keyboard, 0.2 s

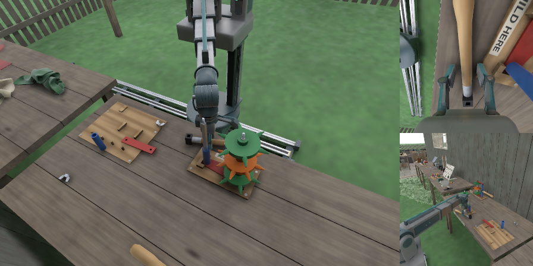R -10 681 533, 0 100 0, -17 0 -99, 46. Base. Camera 1465, -6 76 64, 100 7 0

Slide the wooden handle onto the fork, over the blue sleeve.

> x40
